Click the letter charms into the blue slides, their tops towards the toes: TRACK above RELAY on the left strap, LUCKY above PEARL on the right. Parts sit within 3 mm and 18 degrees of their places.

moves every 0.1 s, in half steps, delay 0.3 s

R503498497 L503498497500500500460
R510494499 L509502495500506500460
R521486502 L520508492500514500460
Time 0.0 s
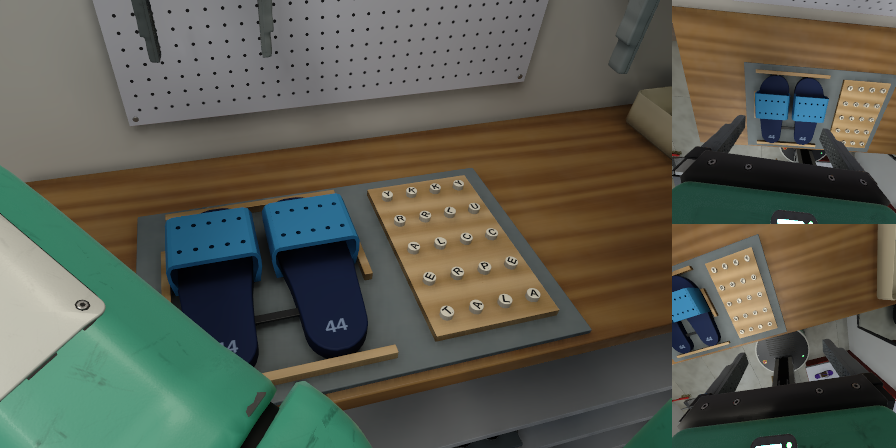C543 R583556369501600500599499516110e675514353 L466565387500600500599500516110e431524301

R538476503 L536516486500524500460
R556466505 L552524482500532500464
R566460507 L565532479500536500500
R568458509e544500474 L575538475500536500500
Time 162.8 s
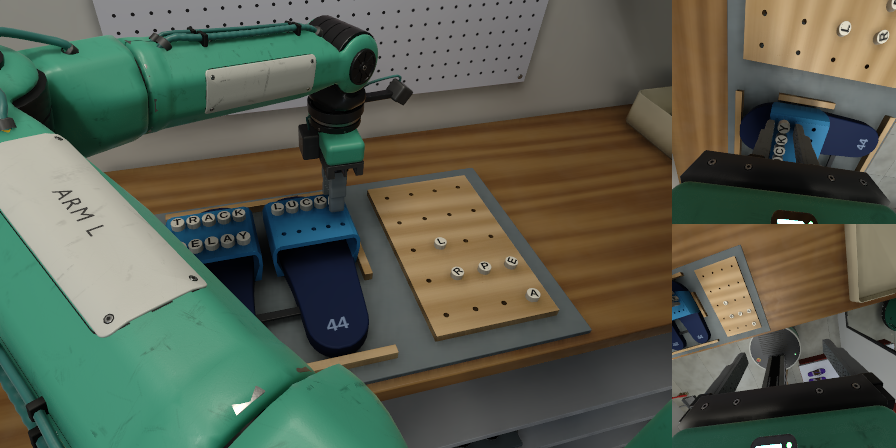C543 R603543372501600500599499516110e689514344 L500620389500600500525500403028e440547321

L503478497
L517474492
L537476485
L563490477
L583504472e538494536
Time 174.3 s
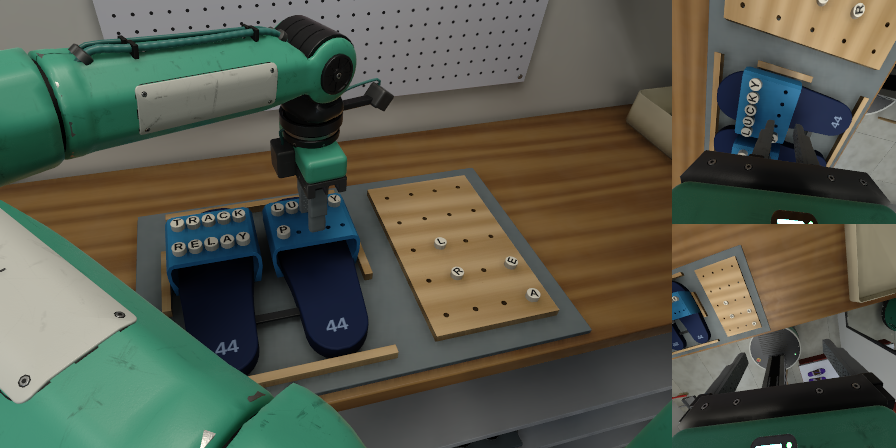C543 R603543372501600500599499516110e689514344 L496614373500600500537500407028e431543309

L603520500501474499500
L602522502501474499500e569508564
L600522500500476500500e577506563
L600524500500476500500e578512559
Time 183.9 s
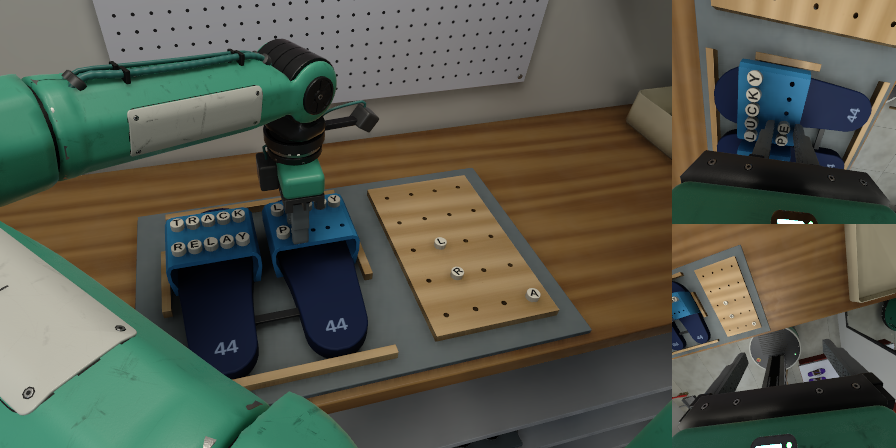C543 R603543372501600500599499516110e689514344 L489620374500600500525500403028e428547306

L503478497
L520470495500504500500
L541472492500506500500
L567484487500508500500
L588496484500510500500
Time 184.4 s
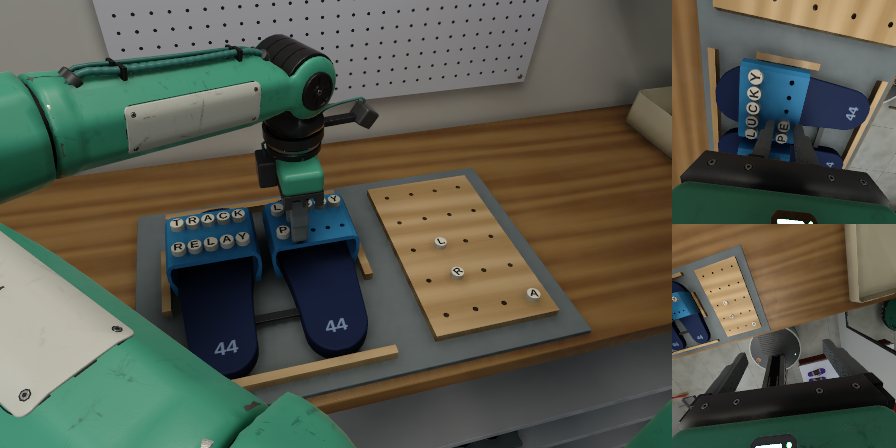C543 R603543372501600500599499516110e689514344 L489618374500600500525500403028e428547305

L601506480500510500500e541496557
L601512480500510500500e547498560
L603516479500512500500e555500563
L601518480500510500500e561504563
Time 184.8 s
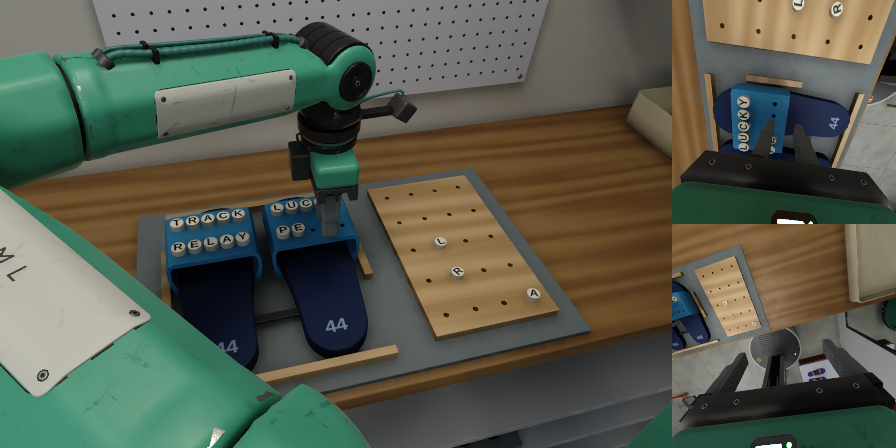C543 R603543372501600500599499516110e689514344 L504615371500600500519500402028e435545314

L601518480500510500500e561506561
L601520480500510500500e567512561
L600522479500510500500e570516558
L599522480500510500500e575514556
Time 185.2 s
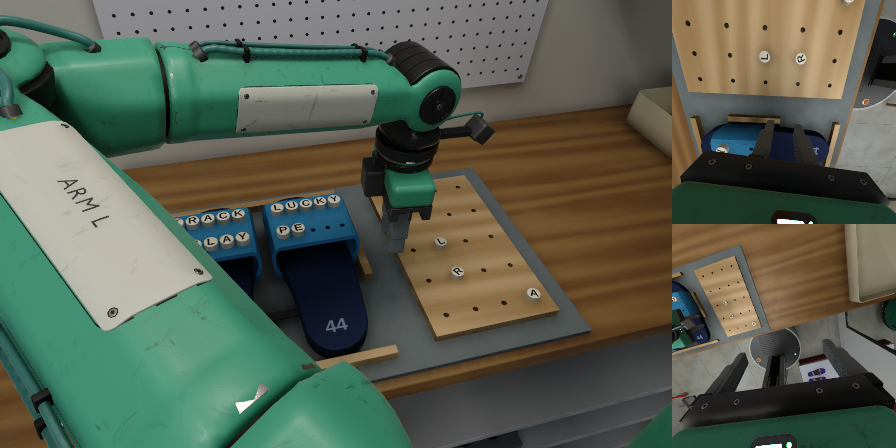C543 R603543372501600500599499516110e689514344 L525619367500600500511500401028e447545327

L600524482499512499500e581516553
L598526483500512497500e579518547
L590526483501510499500
L581528482501510499500
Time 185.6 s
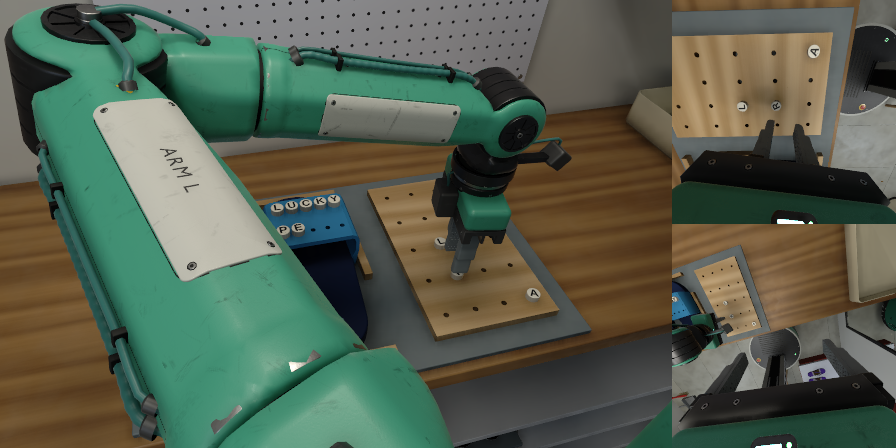C543 R603543372501600500599499516110e689514344 L546624364499600500504500400028e463548339

L563528486500508500500
L543524490500506500500
L521520494
L504516496
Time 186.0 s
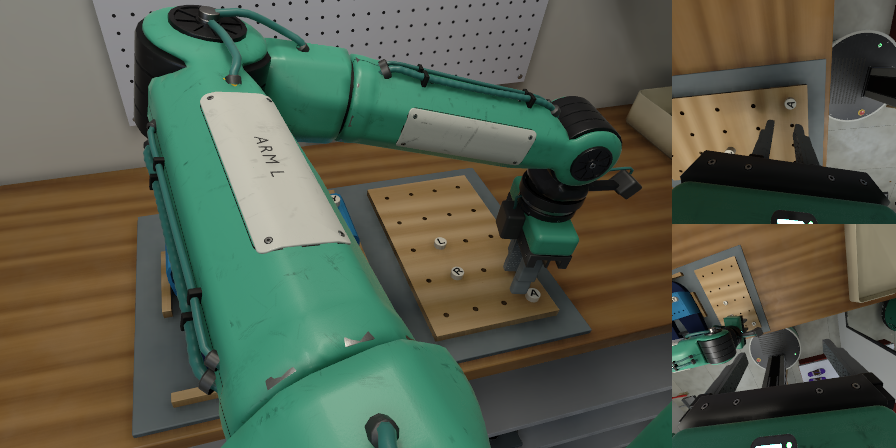C543 R604543372501600500599499516110e689514344 L565630360500600500496500400028e478552346

L497510497
L499504499501502499500
L499500499
hold
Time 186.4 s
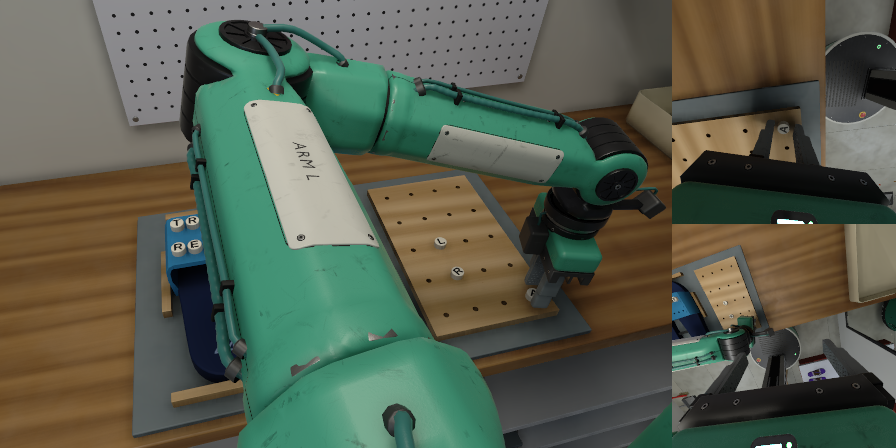C543 R604543372501600500599499516110e689514344 L569634359499600499494499400028e481555347

hold
L499498499
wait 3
L497498497
hold
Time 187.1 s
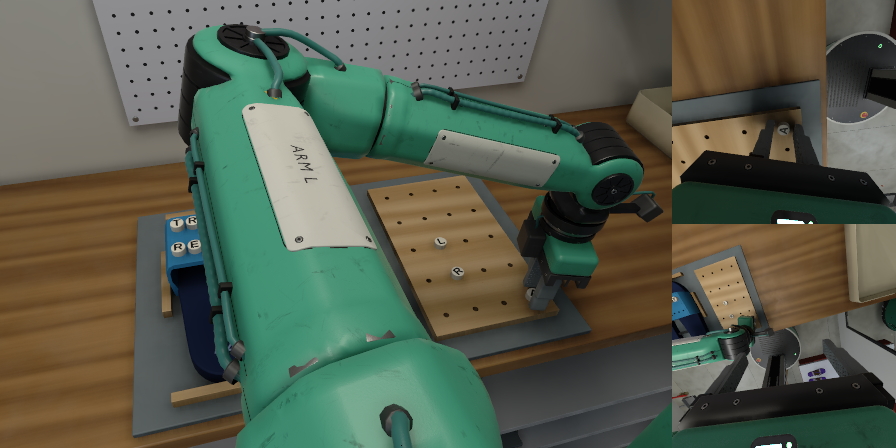C543 R604543372501600500599499516110e689514344 L569635360500600500493500400028e481555347

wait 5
L499500499500500500472
hold
L499498499
hold
hold
hold
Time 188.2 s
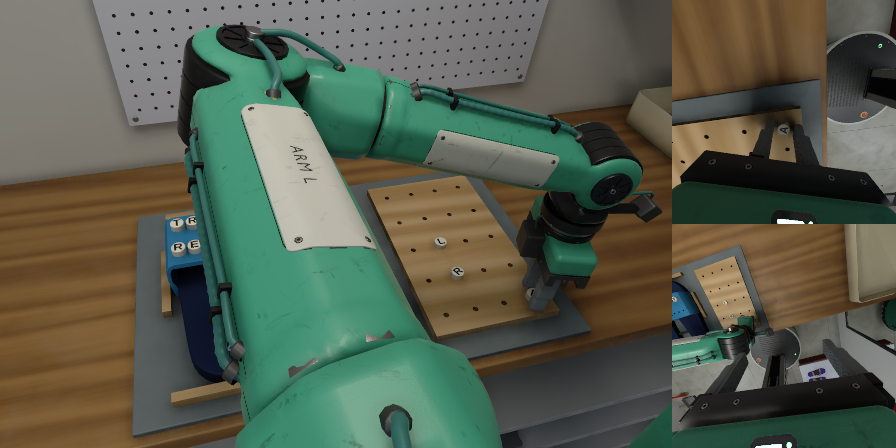C543 R604543372501600500599499516110e689514344 L569635360500600500493500400028e481555347

hold
hold
L499492499
L499482499
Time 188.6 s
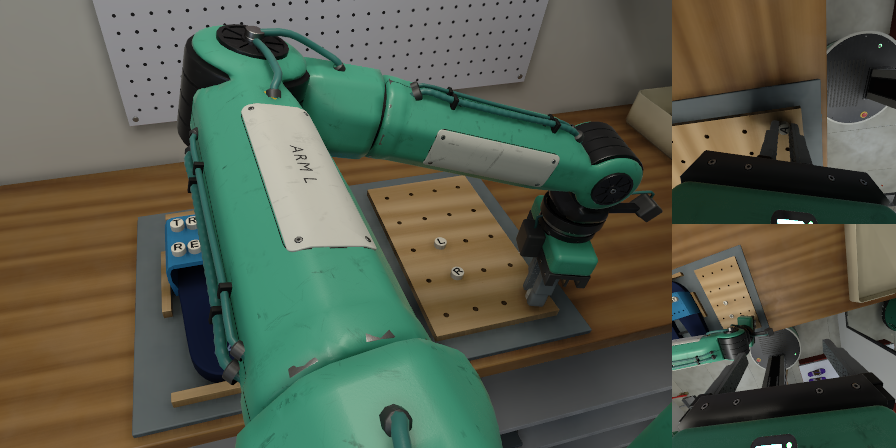C543 R604543372501600500599499516110e689514344 L569635360500600500493500400015e481555347

L492468500500498500500
L479454501500496500500e478468491
L454448507500492500500
L427448512500490500500
L407454517500488500500
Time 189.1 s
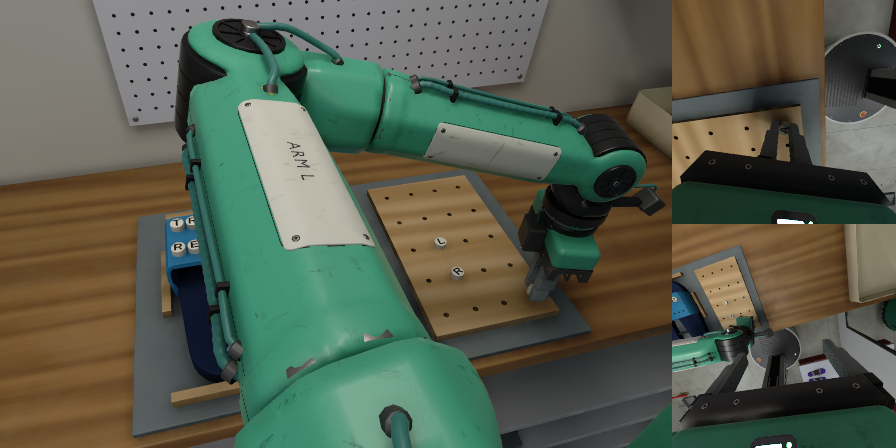C543 R604543372501600500599499516110e689514344 L568630360500600500494500400015e478551346

L397462518500488500500
L394468518500488500500e417484448
L393474520500488500500e423486446
L393478520499488501500e427492445
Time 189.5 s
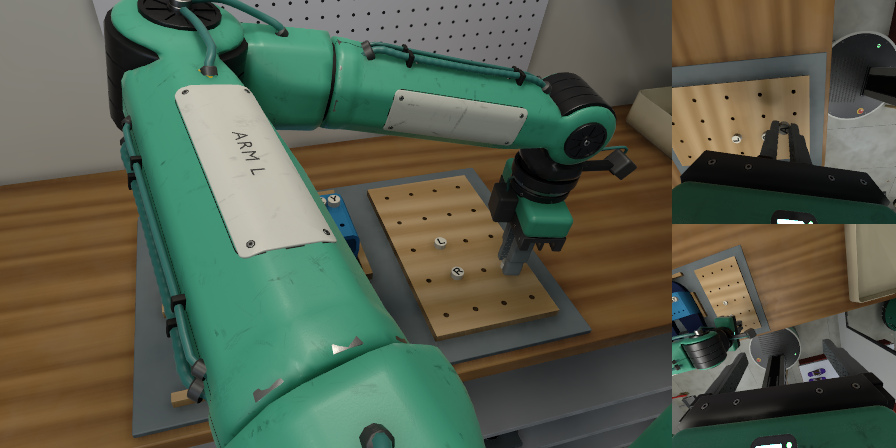C543 R604543372501600500599499516110e689514344 L552620363500600500501500400015e462546338

L392480521499488501500e430498442
L392482521500488500500e439496442
L389486521501488501500
L394490521501488501500
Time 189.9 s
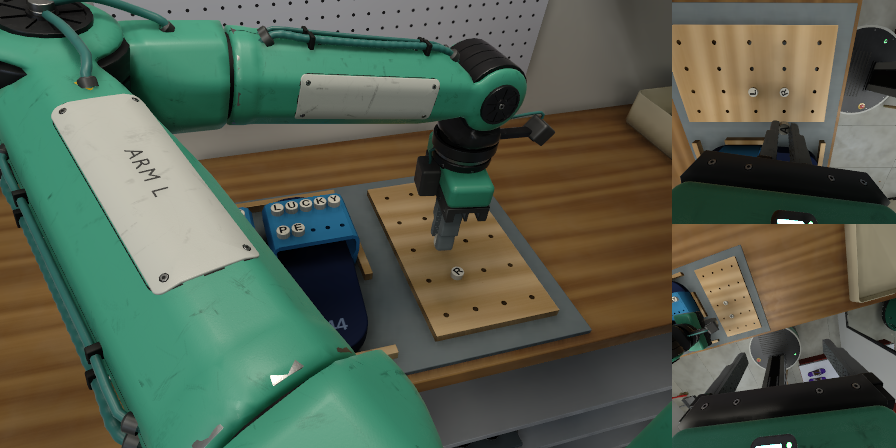C543 R603543372501600500599499516110e689514344 L530615368500600499510499401015e446543326

L401494520500488500500
L414500516500490500500
L433504513501492501500
L456508508501494501500
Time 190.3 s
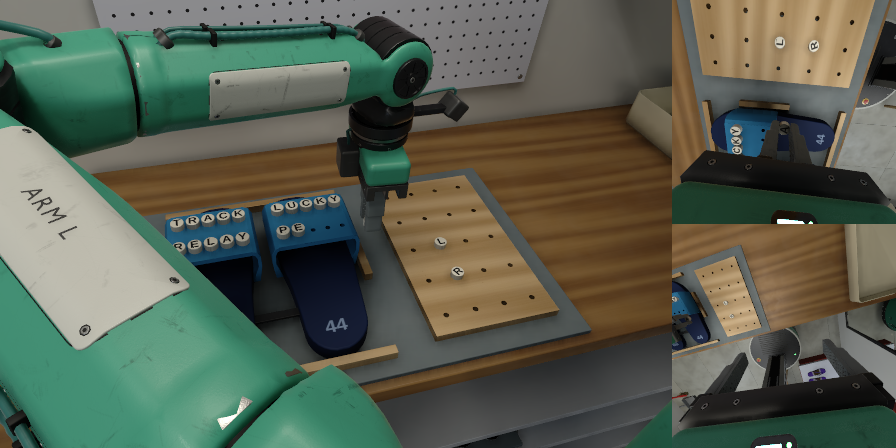C543 R603543372501600500599499516110e689514344 L510613372500600500518500402015e437544317

L474508505e496498493
L487508501500498500500e499500499
hold
L501502499
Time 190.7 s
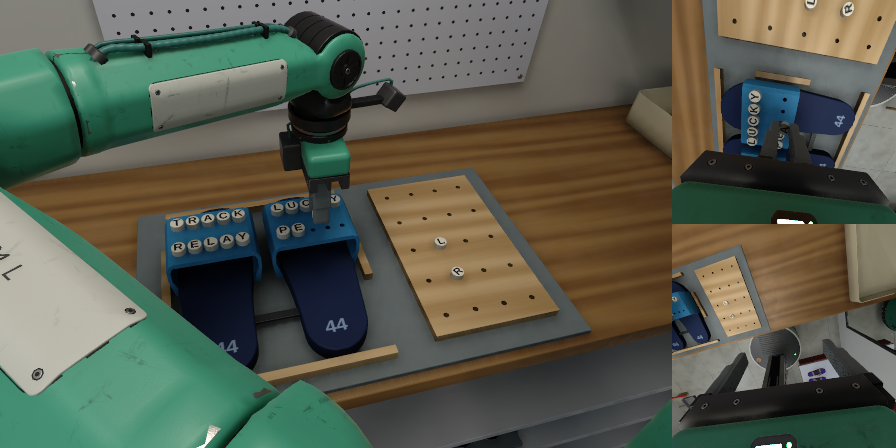C543 R603543372501600500599499516110e689514344 L494614375500600500524500403015e431545309

L501502499
hold
hold
hold
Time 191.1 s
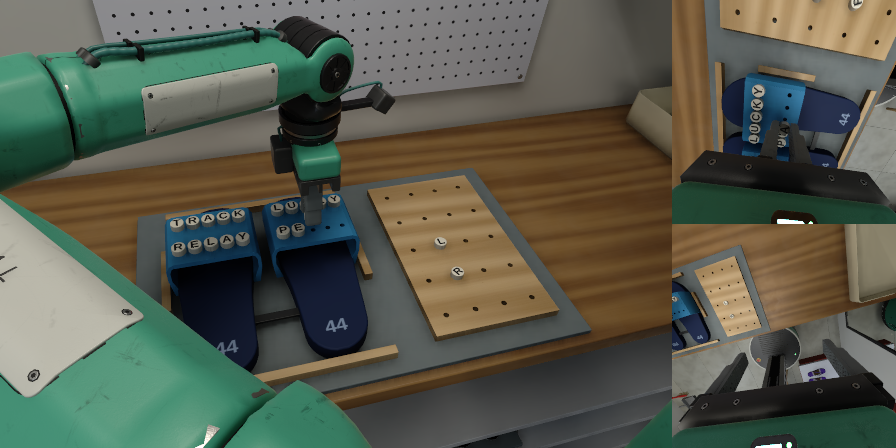C543 R603543372501600500599499516110e689513344 L493615376500600500525500403015e430546309

hold
hold
L503498497
hold
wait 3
